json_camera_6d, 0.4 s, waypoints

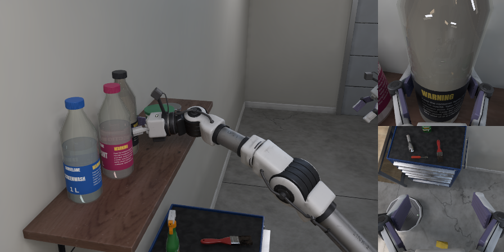R 635 -40 1441, -63 70 34, 4 -40 91, 96. L -196 4 1103, -99 7 11, 7 -37 92, 74. Camera 2068, 0 -93 -38
{"right": {"position": [0.635, -0.040, 1.441], "rotation": [-0.772, -0.593, -0.228, 0.040, -0.404, 0.914], "gripper": 0.096}, "left": {"position": [-0.196, 0.004, 1.103], "rotation": [-0.110, -0.924, -0.366, 0.074, -0.375, 0.924], "gripper": 0.074}}

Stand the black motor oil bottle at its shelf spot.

{"right": {"position": [0.634, -0.040, 1.440], "rotation": [-0.773, -0.592, -0.228, 0.040, -0.404, 0.914], "gripper": 0.096}, "left": {"position": [-0.189, -0.014, 1.098], "rotation": [-0.105, -0.924, -0.369, 0.074, -0.377, 0.923], "gripper": 0.068}}
